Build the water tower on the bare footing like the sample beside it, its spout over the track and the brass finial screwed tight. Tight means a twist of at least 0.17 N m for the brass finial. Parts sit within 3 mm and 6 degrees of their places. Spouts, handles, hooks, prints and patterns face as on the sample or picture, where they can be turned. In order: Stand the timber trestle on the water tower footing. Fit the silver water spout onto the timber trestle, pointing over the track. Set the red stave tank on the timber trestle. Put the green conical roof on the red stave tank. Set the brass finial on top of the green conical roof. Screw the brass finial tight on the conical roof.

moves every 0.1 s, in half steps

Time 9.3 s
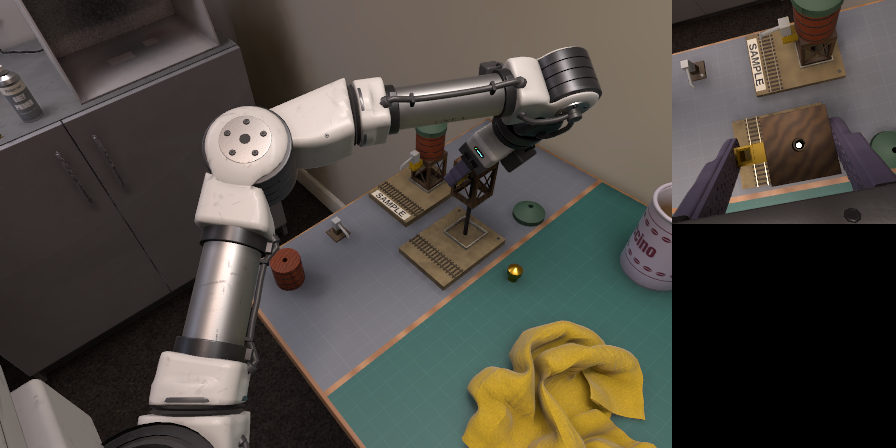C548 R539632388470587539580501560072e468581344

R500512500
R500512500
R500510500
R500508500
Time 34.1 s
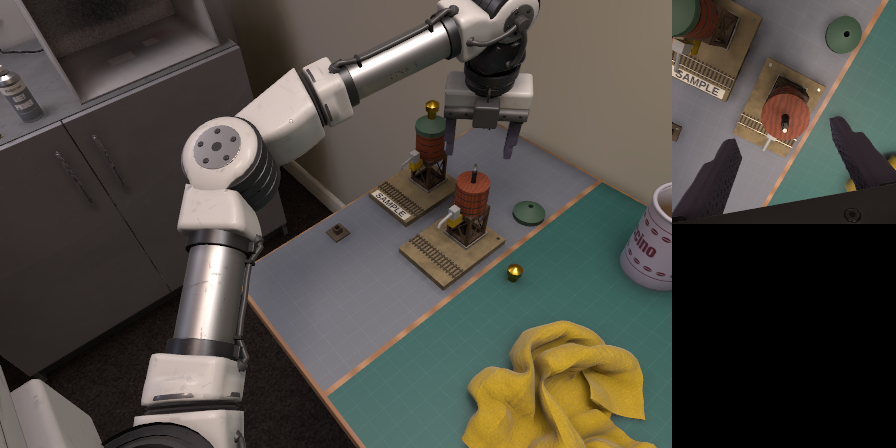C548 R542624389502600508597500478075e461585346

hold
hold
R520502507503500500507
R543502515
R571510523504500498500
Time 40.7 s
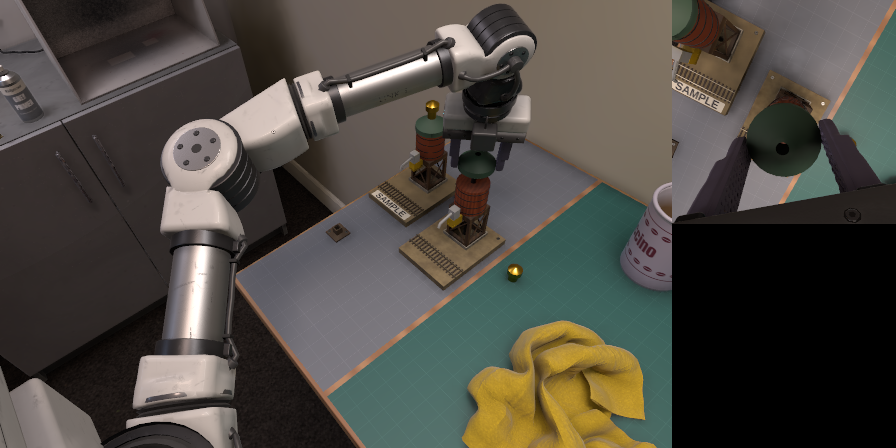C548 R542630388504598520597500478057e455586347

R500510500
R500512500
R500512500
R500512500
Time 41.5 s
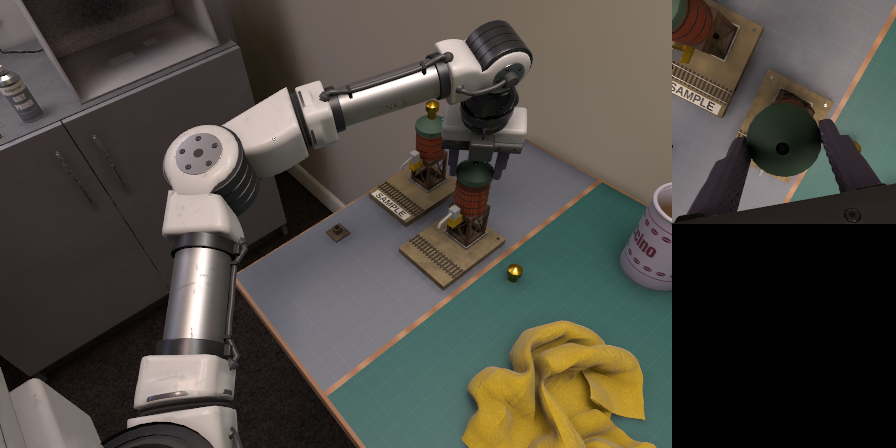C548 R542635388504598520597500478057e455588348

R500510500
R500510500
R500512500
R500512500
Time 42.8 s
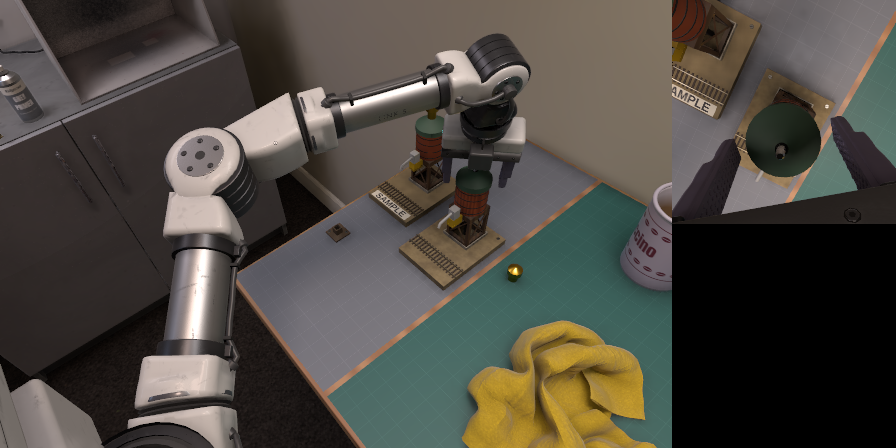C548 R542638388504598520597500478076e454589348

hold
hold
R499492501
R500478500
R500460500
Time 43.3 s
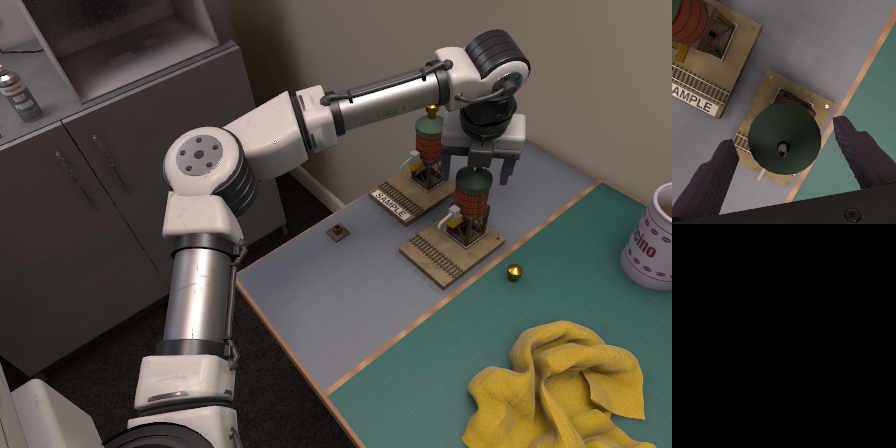C548 R542636388504598520597500478079e454588348

R500444500e508472491
R500444500e507470490
R500454500
R500474500
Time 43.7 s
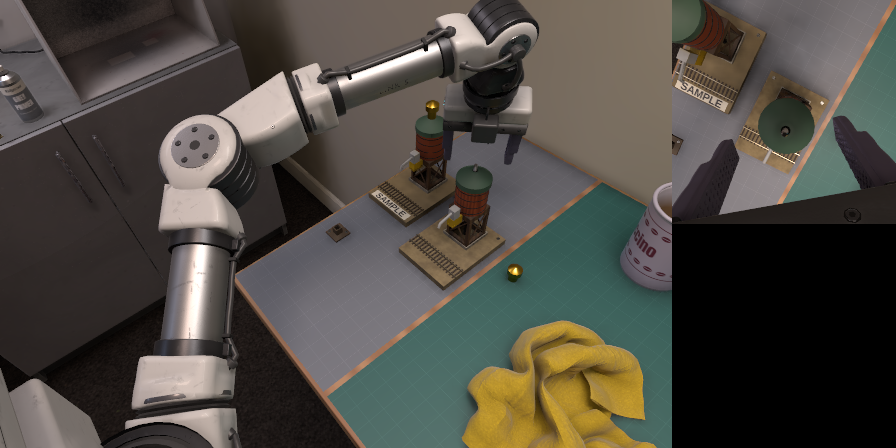C548 R542626388504598520597500478079e456583346

R500490500
hold
hold
R500486500500486500469
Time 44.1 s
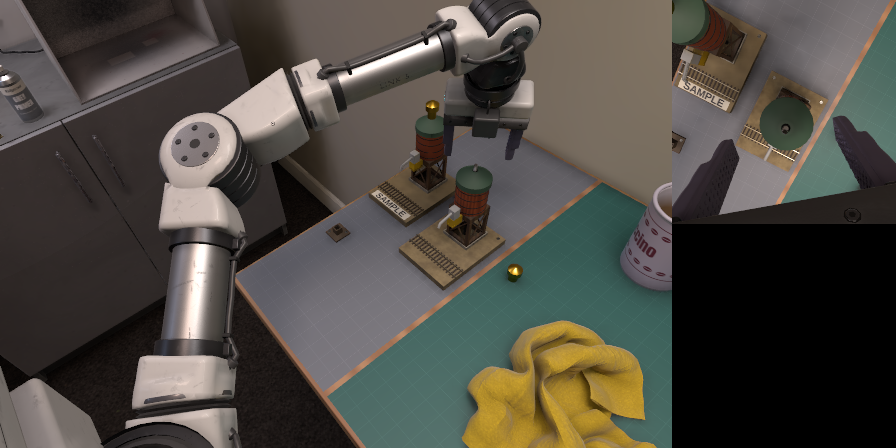C548 R542624388504598520597500478079e456583346

R499470499497470500500
R501456493497450500500e530470487
R505452488494434500500e540466482
R517460472494426500500e549470482
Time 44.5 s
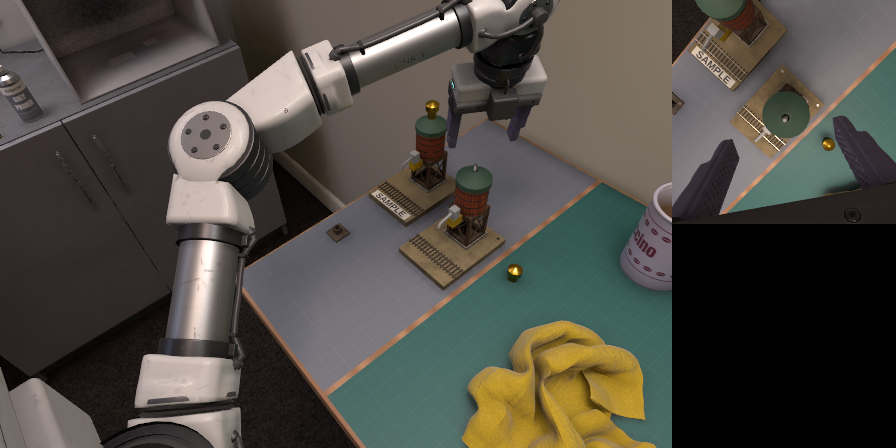C548 R542615387498598518599500513079e462577343

R525474458496424499500e546480485
R534486447496424499500e546486485
R538494443494422497500e545492486
R537506444496422496500e536496489
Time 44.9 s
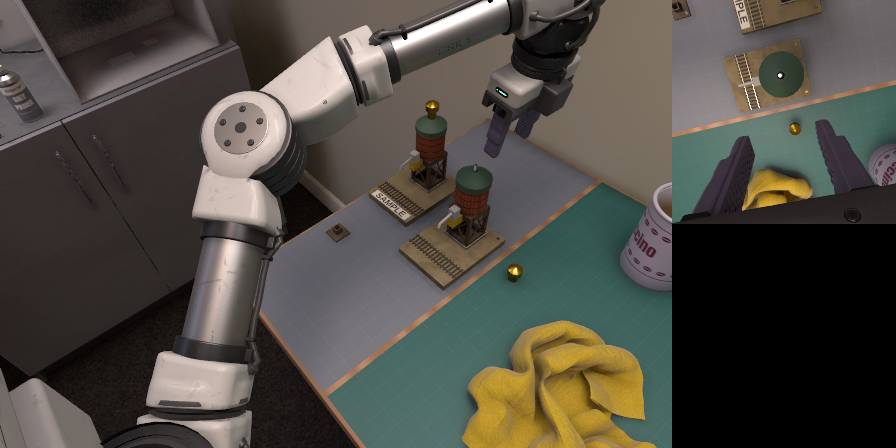C548 R549611376490599511576501565048e472574340

R531520450497422497500e528500493
R526530459498422496500e518504498
R522540466497422495500e509508502
R517550475498422493500e499512507
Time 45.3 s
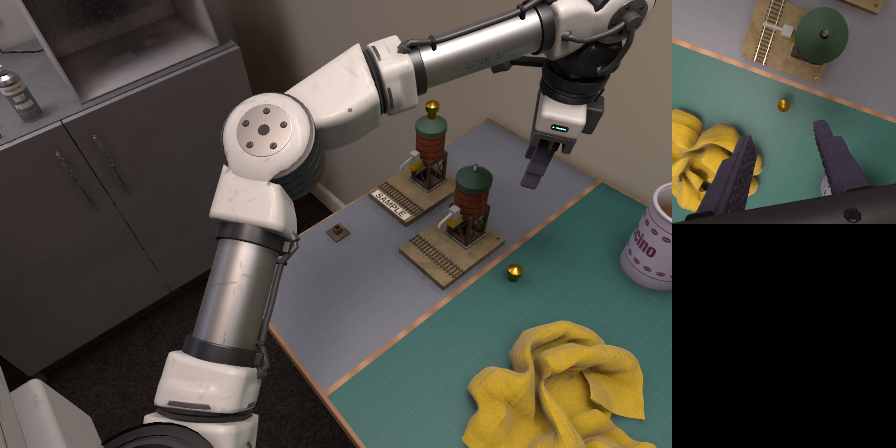C548 R555617367489599503528500596048e476574339

R513556482500420494500e495514509
R509562487500420494500e491534519
R507568493500422494500e486542522
R504572498500422494500e484532518
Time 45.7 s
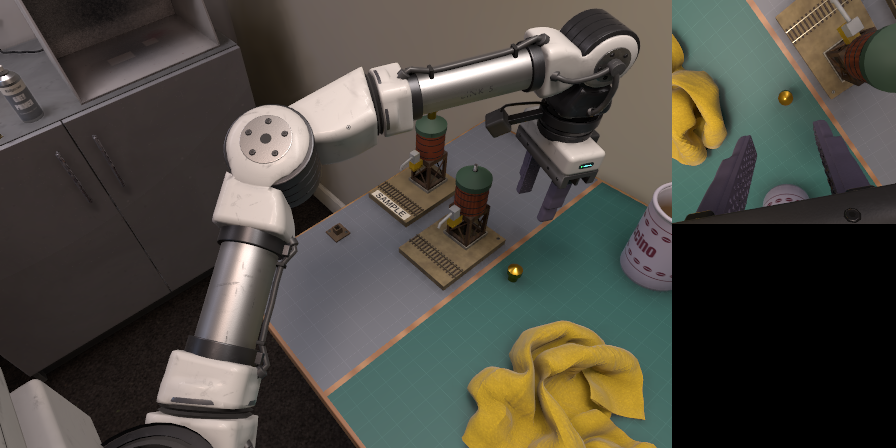C548 R557629364492600498476500597048e475581343

R501574499503422494500e482522514
R501576499504422496500e484528515
R500576500503422497500e484542518
R501574501503424497500
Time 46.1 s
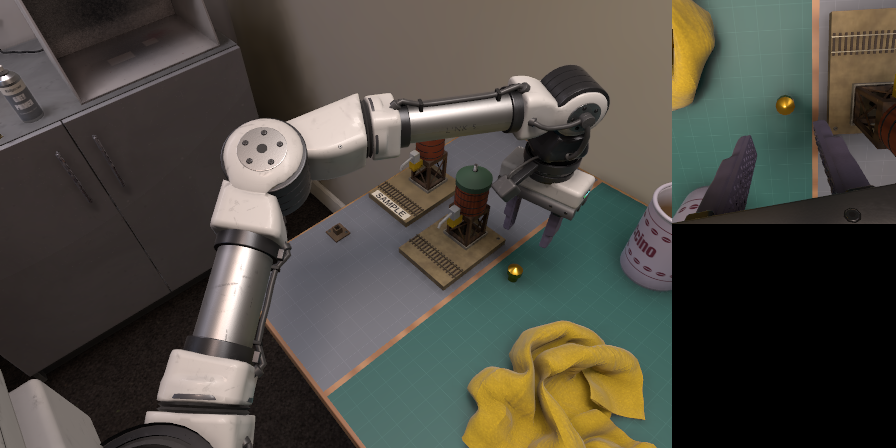C548 R558647364498600497422500562048e471587346

R501568501504430498500
R500552500504446498500
R500534500503462497500
R499518501501480499500
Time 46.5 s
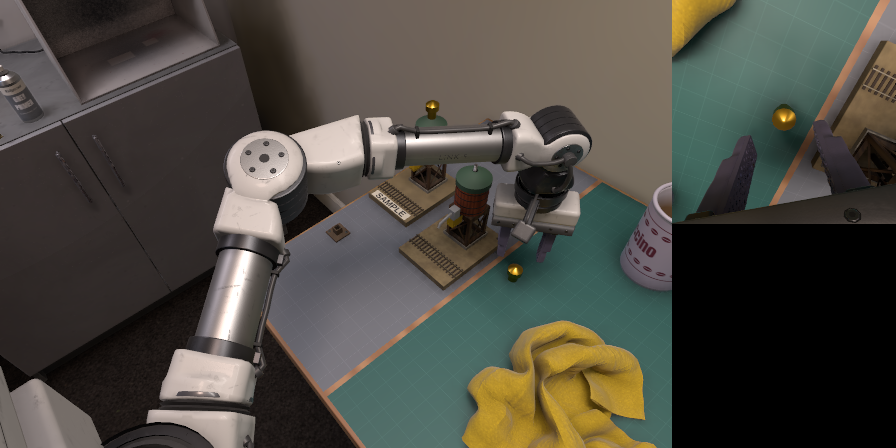C548 R558658364499600499404499528048e470592348

hold
hold
hold
R501514499
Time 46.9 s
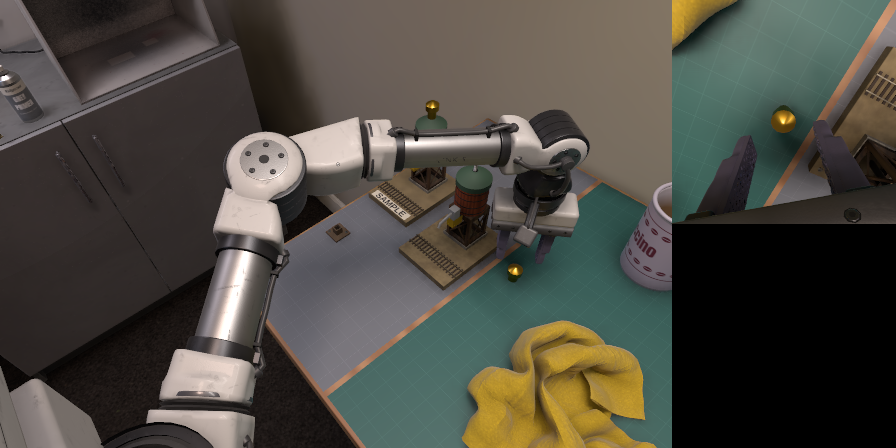C548 R558660364500600500403500522048e470592348

R503530500e504508501
R501542501e503512503
R499544501500500500483
R500540500
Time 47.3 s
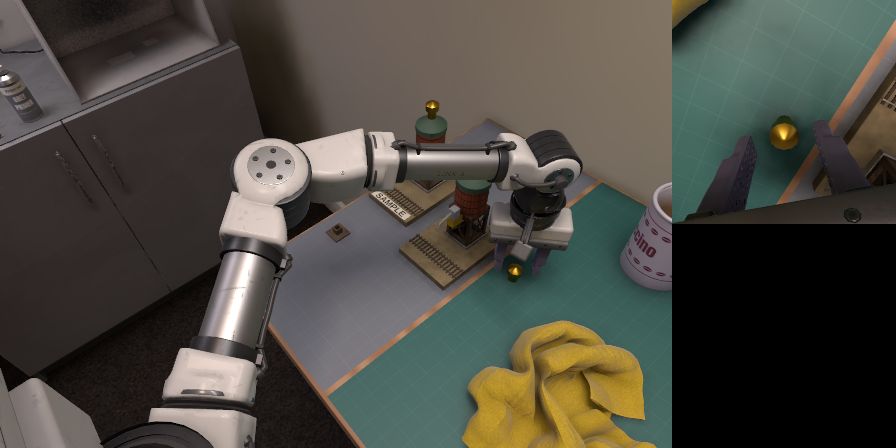C548 R558669364500600499403500523048e470595348

R500534500
R500518500
R500506500
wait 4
R500500500500500500490
hold
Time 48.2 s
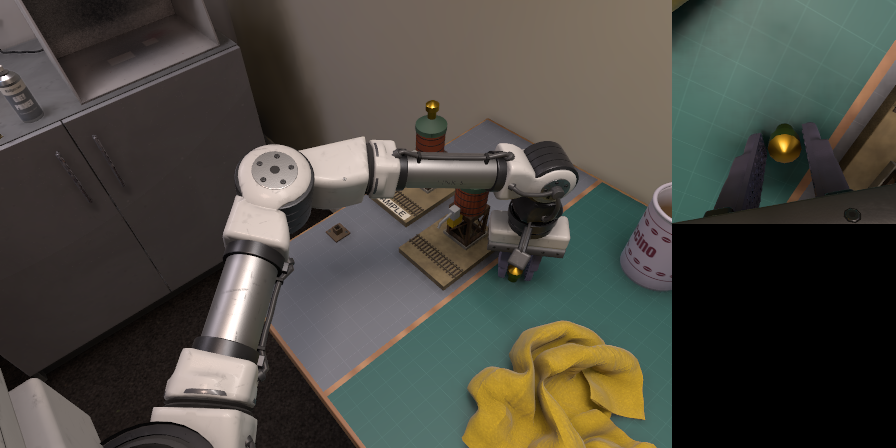C548 R558672364500600499403500523031e471598349

hold
hold
hold
R500500500500500500497
R500490500500500500497
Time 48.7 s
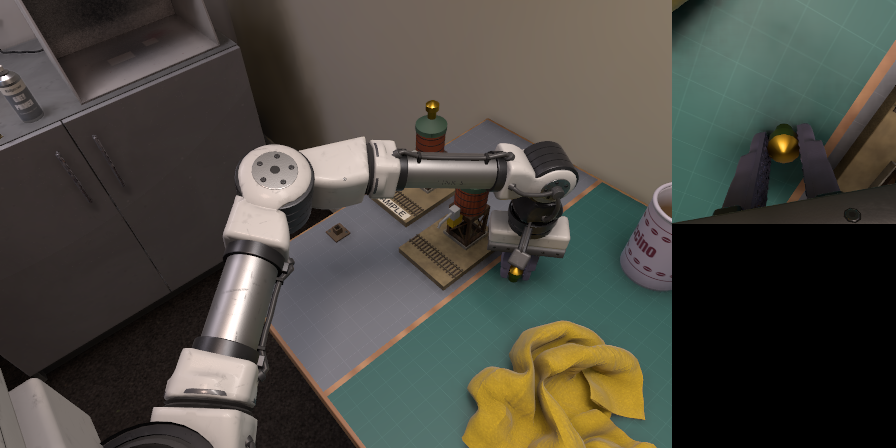C548 R558672364500600499403500523023e471598349

R499472501500496500500
R496446504500480500500e495466493
R492422512500456500500e494452489
R488406516500436500500e491446486
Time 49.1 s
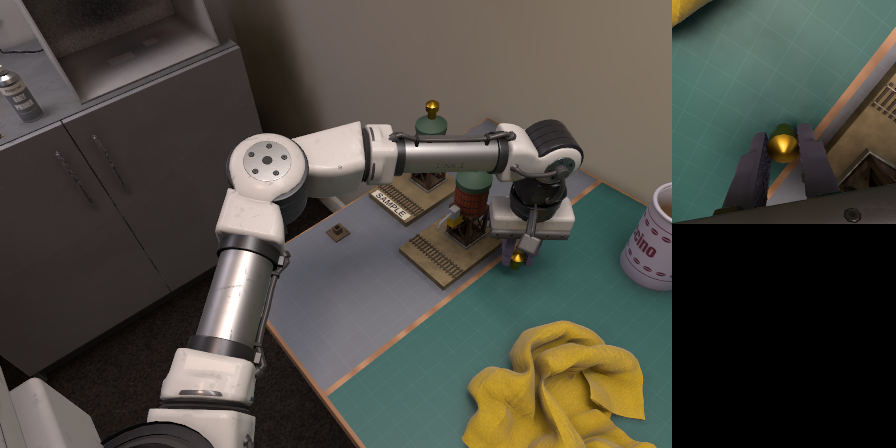C548 R557662365500600500400500506023e470591348

R487400521500426500500e490464491
R487400521500424500500e490476493
R486402522500422500500e496484496
R483406525500422500500e500474492
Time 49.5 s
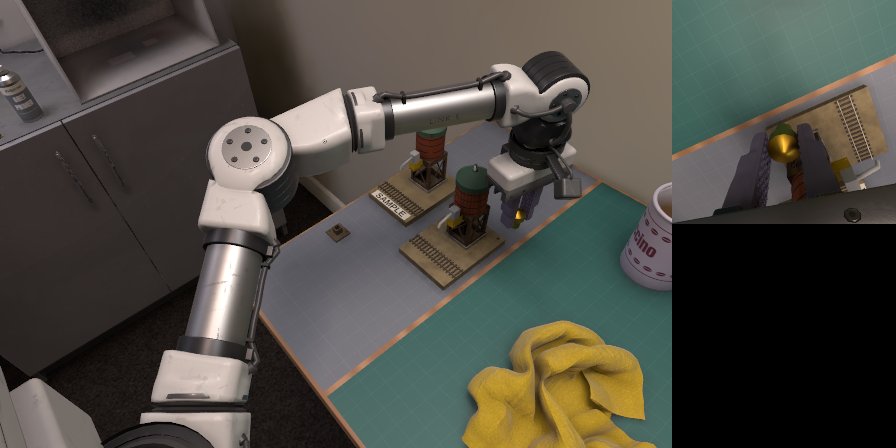C548 R555643369500600500409500458023e467585346

R480412528500422500500e501460484
R478420534500422500500e499464486
R473434543500422500500e500486494
R465460554499426501500
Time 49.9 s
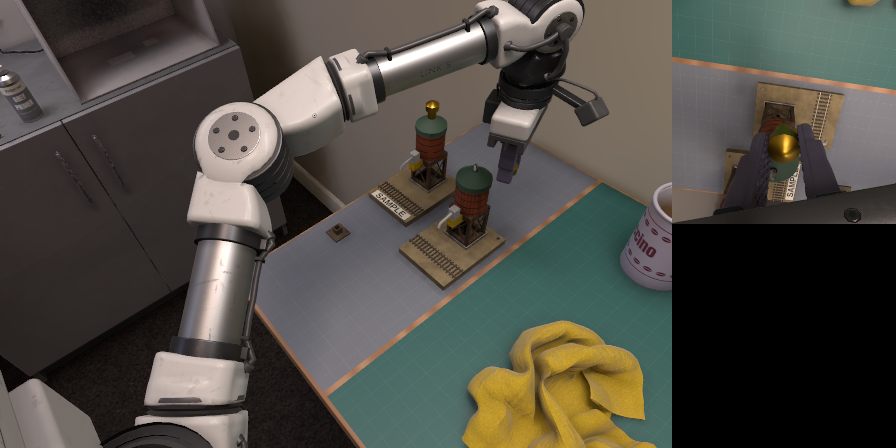C548 R549622377500600500454500411023e467579343

R457488566499430501500
R463508556500446500500
R478526531501470499500
R492528512
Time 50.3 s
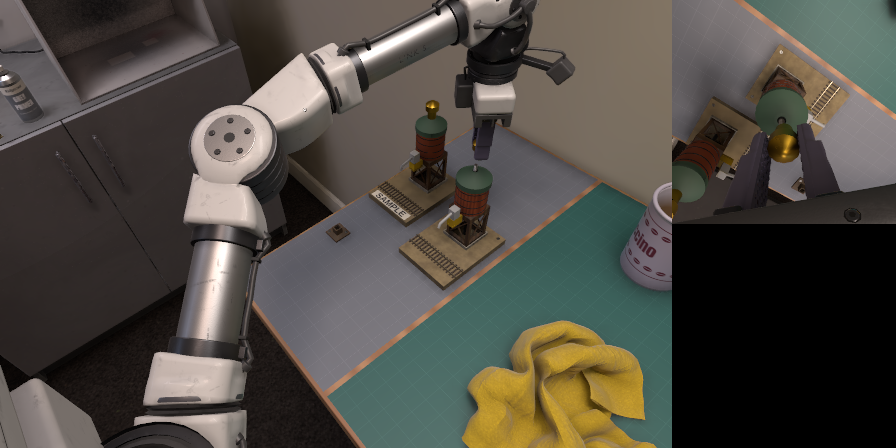C548 R542623388500600499492499400023e465580344

R499516501501498501500
hold
hold
hold
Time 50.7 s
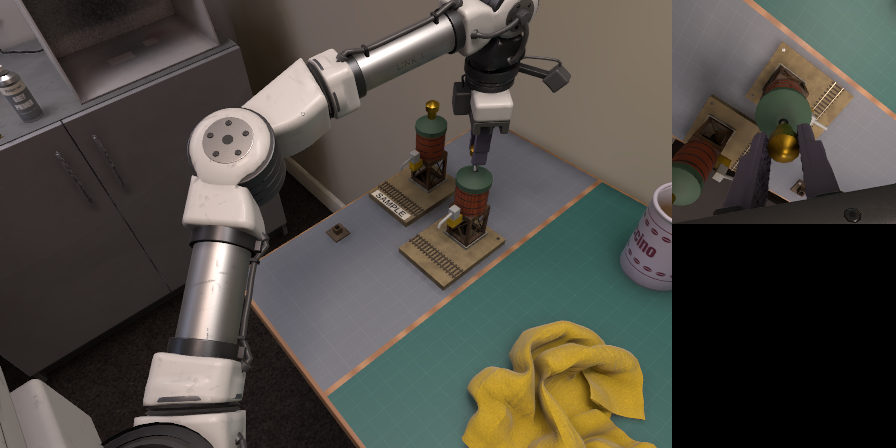C548 R542625388500600500493500400023e464581345

R500502500
R501504501
R501508501
R500508500
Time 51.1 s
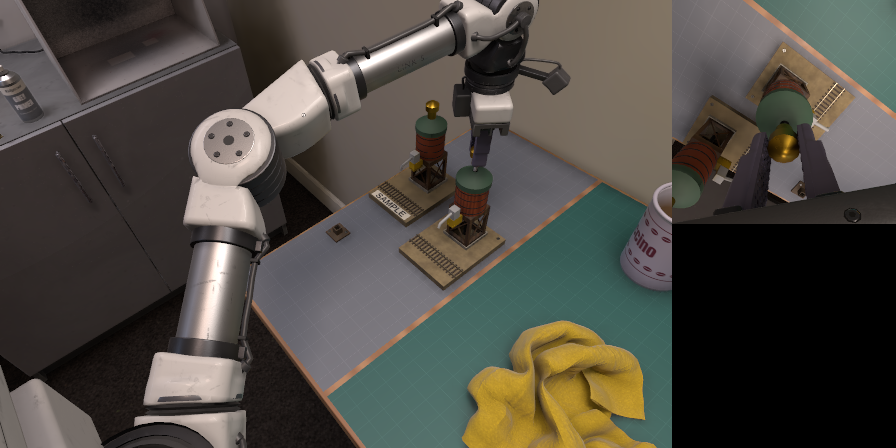C548 R542626388499600500493500400023e464582345

R500508500
R500508500
R500510500
R500510500
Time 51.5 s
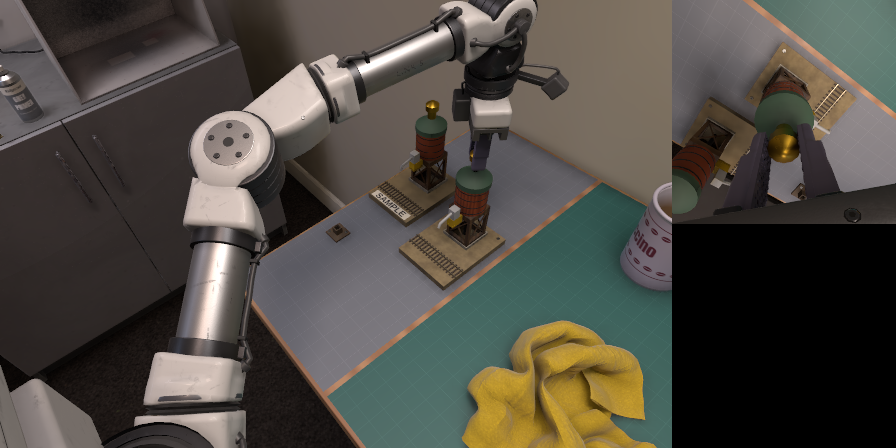C548 R542628388500600500493500400024e464582345

R500506500
R500500500
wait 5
R500500500500504500500
R500500500500532500500
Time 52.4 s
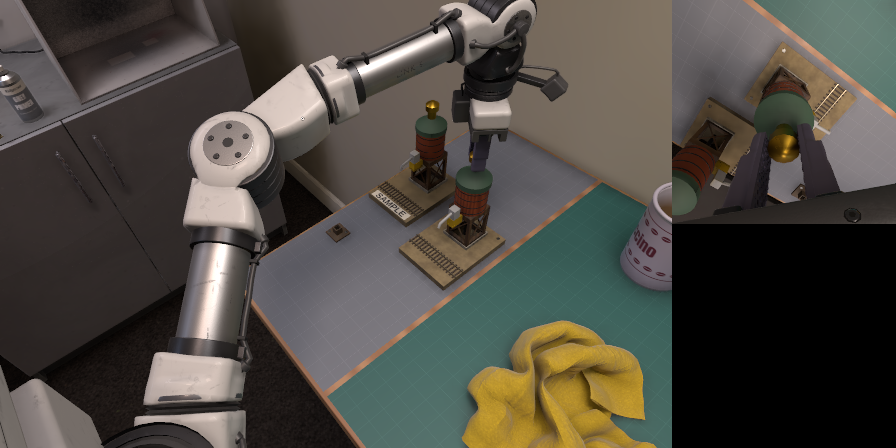C548 R542628388499600500492500400024e464583345

R500502500500568500500
R500504500500588500500
R500504500500594500500
R500504500500594500500
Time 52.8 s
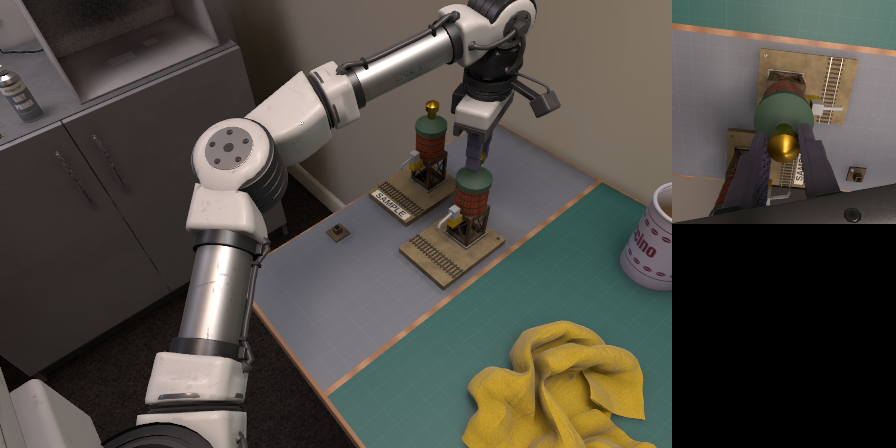C548 R542629388500600500438500422024e464586347

R500502500500594500500
R500502500500594500500
R500502500500594500500
R500504500500594500500
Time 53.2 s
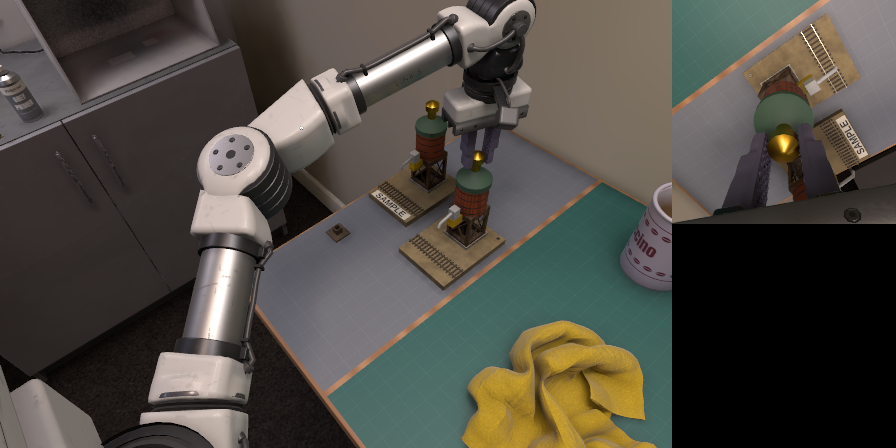C548 R542629388500600500404500472024e464590348

R500504500500592500500
R500502500500592500500
R500502500500594500500
R500502500500594500500
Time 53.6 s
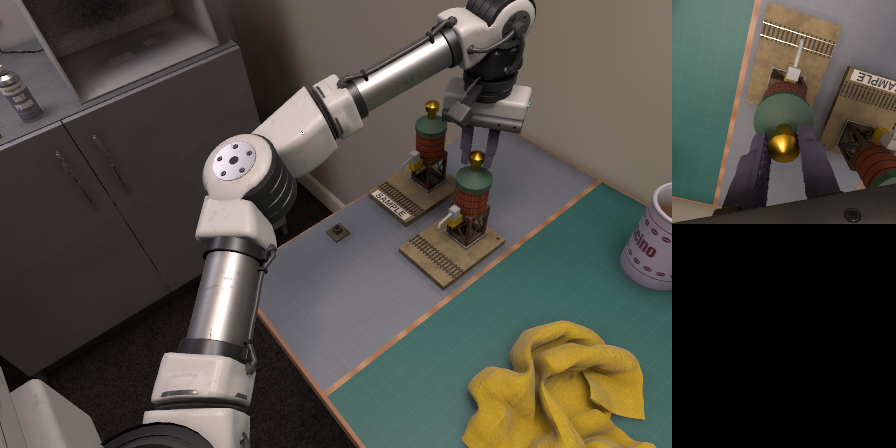C548 R542629388500600500408500540024e464593349

R500502500500594500500
R500502500500594500500
R500502500500594500500
R500502500500594500500
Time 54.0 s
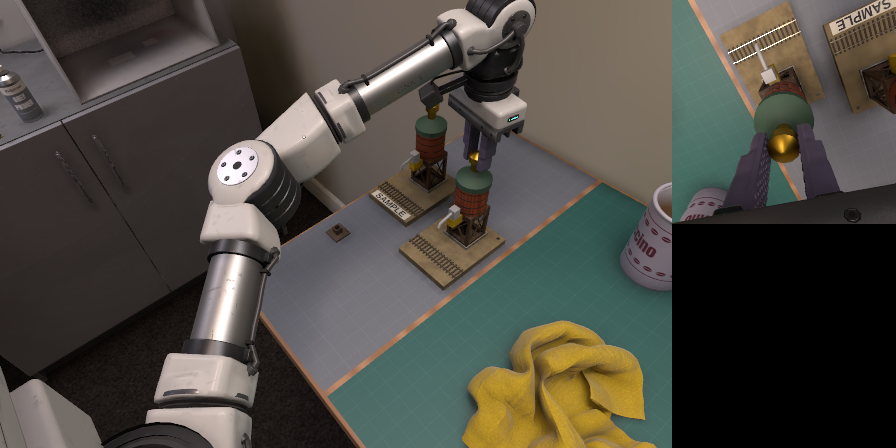C548 R542629388500600499464500593024e465596349

R500502500500594500500
R500502500500592500500
R500502500500592500500
R500502500500594500500
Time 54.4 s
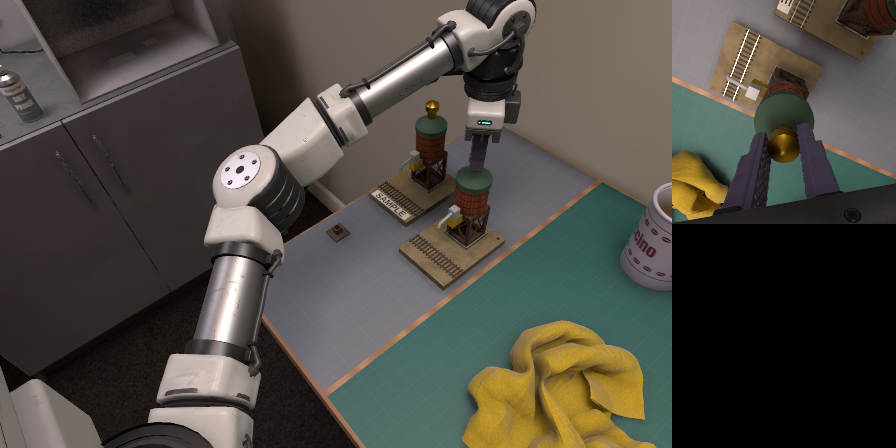C548 R542629388500600499533501595024e466598350

R500502500500594500500
R500504500500594500500
R500502500500594500500
R500502500500594500500
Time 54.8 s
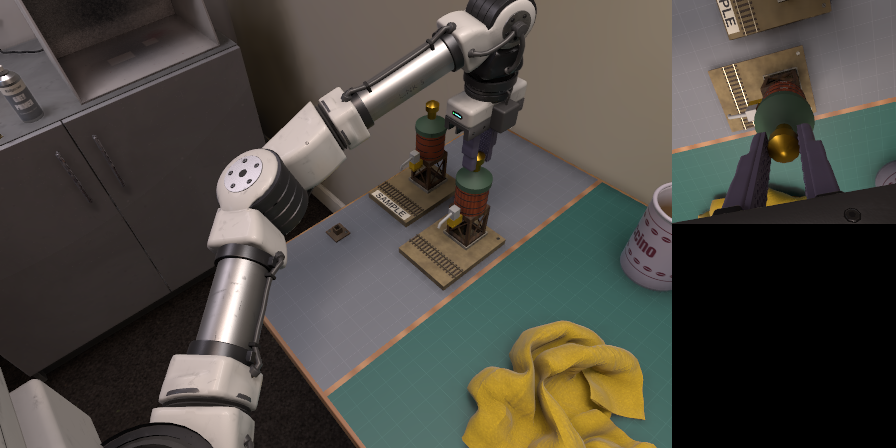C548 R542629388499600499586501551024e466600350

R500502500500594500500
R500504500500594500500
R500502500500592500500
R500502500500592500500
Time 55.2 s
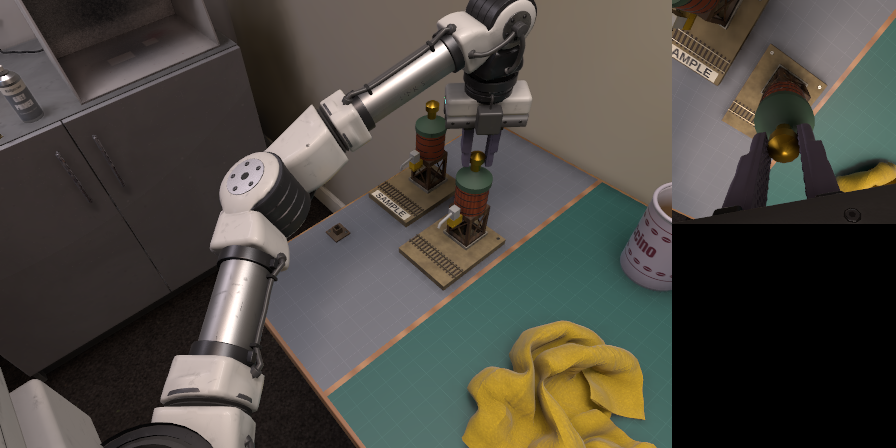C548 R542629388499600500599501484024e467601350

R500504500500594500500
R500502500500594500500
R500502500500594500500
R500502500500570500500
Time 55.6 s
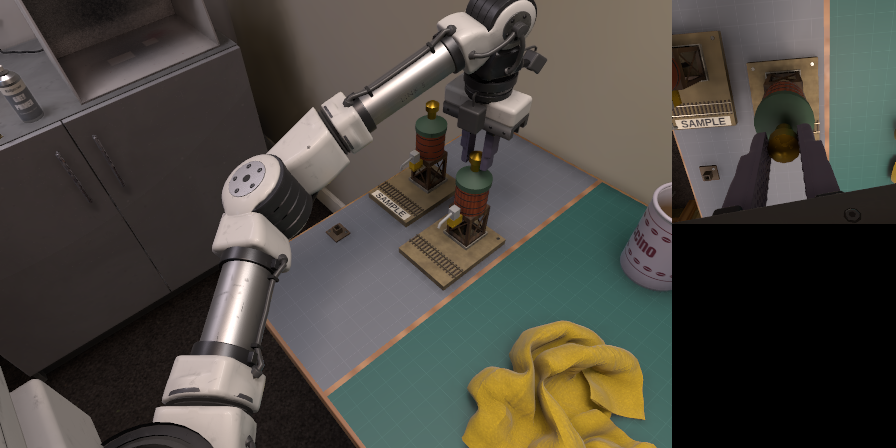C548 R542629388499600500565500424024e467602350

R500502500500532500500
hold
hold
R500502500500498500510e497494500
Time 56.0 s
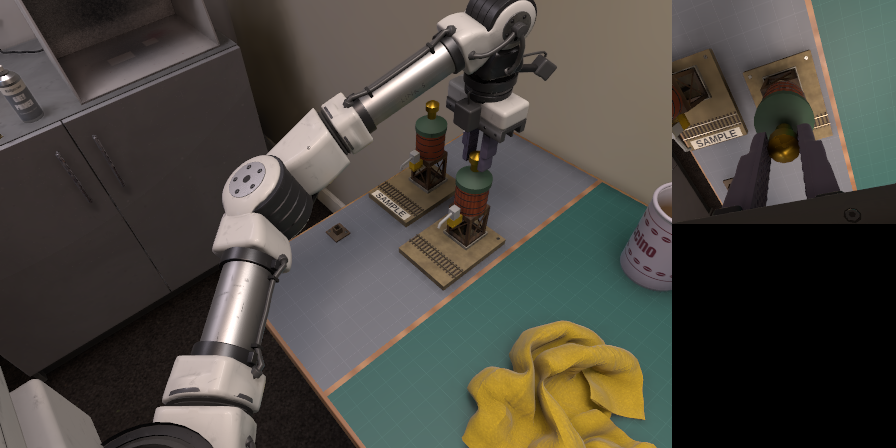C548 R542629388499600500553500415024e467603350

hold
hold
R500502500
R500500500500490500500e494492497
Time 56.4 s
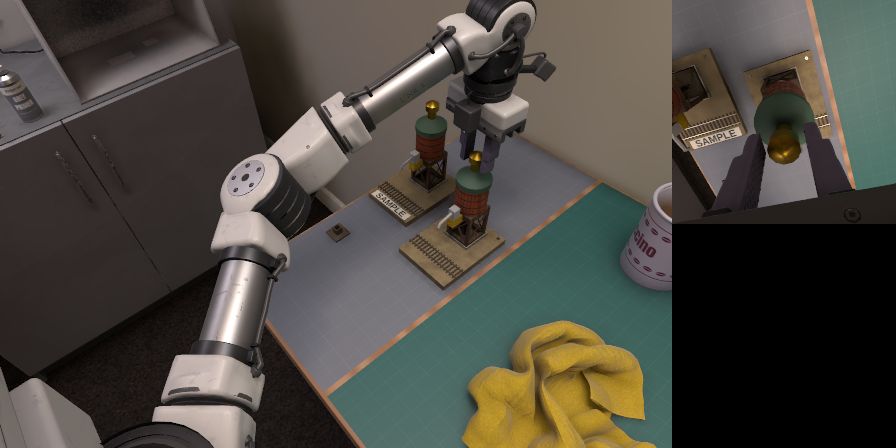C548 R542629388499600500553500415034e467602350

R500498500500452500500e487462494
R500498500500414500500e481440488
R500498500500396500500e488450489
R500500500500394500500
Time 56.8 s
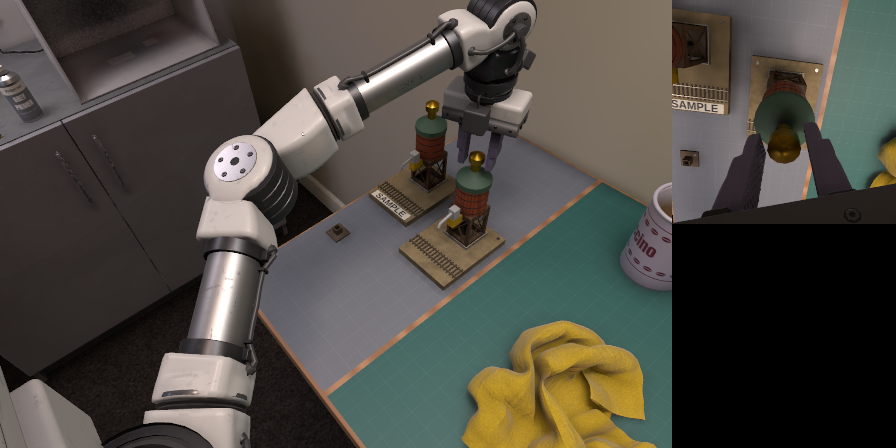C548 R542629388499600500584501446034e465593348

R500500500500394500500
R500502500500394500500e494496497
R500500500501394499500
R500498500500394500500e498486496
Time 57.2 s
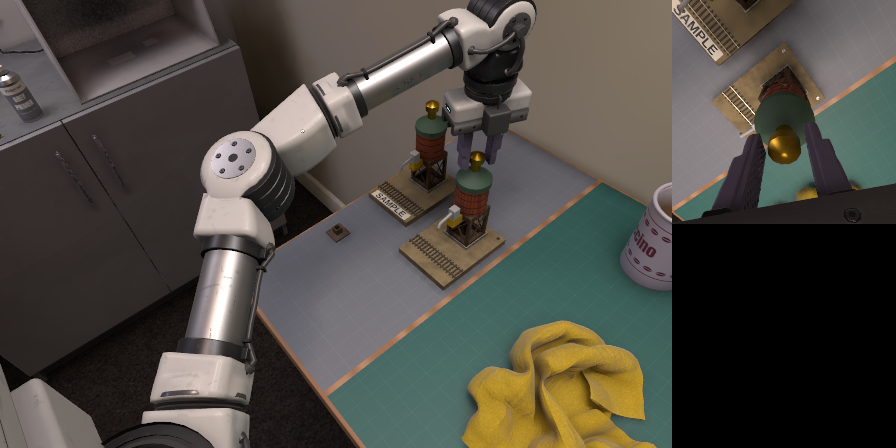C548 R542629388499600500597501522034e464592348

R500500500500394500500
R500500500500394500500
R500500500500394500500e497492497
R500500500500394500500
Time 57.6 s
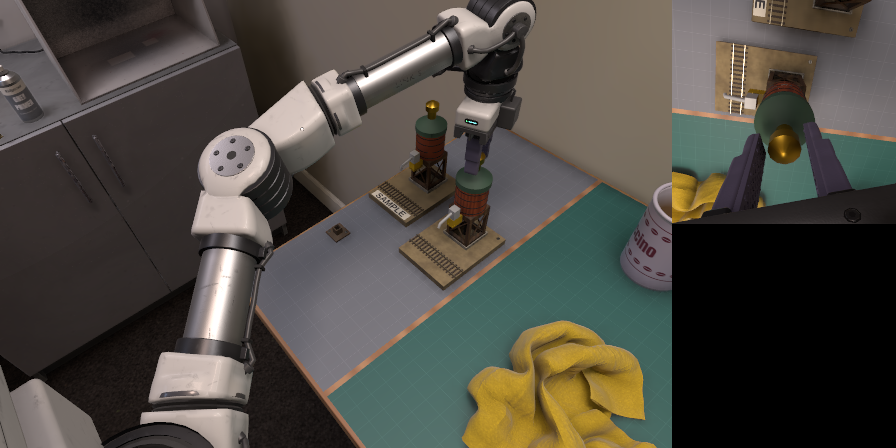C548 R542629388499600500544501590034e464590348

R500500500500396500500e498488496
R500502500500396500500
R500500500500394500500e498488496
R500498500500394500500
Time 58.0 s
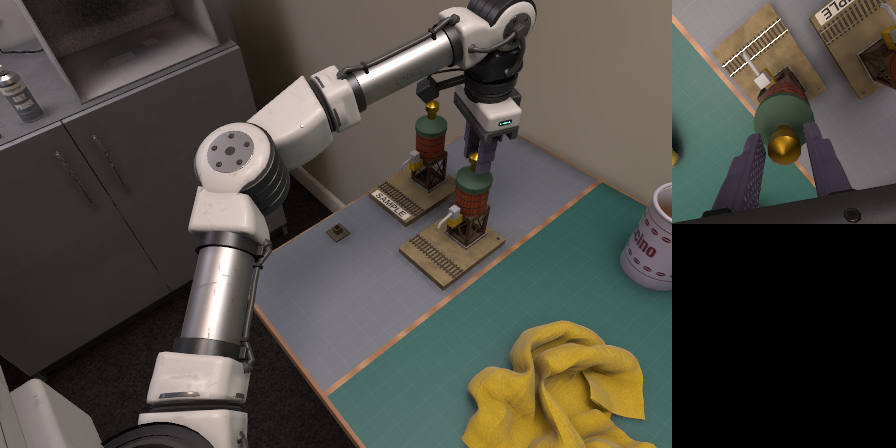C548 R542629388499600500477500597034e464587347

R500498500500394500500
R500500500500394500500
R500502500500394500500
R500500500500394500500e501488496
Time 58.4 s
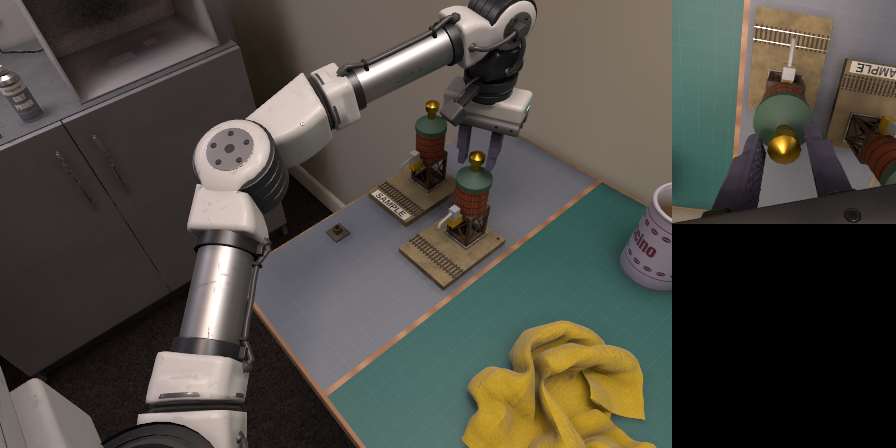C548 R542629388499600500409499542034e464586347

R500500500500394500500
R500498500500394500500e500486494
R500500500500394500500
R500500500501394499500e497484495
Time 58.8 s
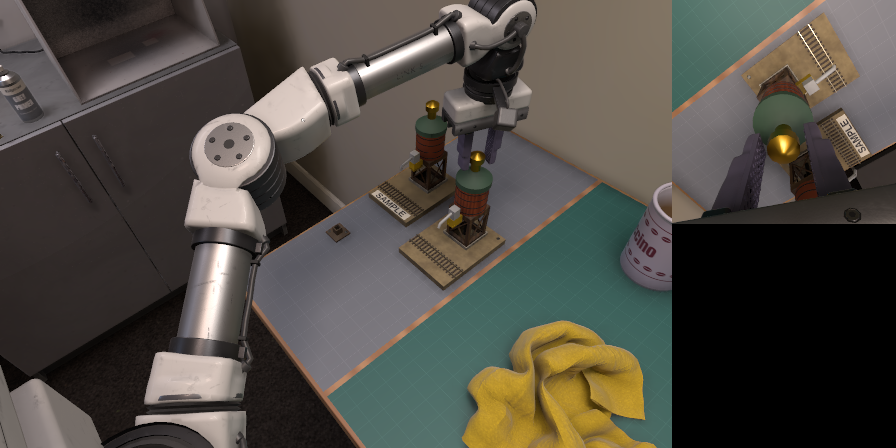C548 R542629388499600499406499465034e464584346

R500500500501394499500
R500500500500394500500e501484493
R500500500500394500500
R500500500500394500500e504482493
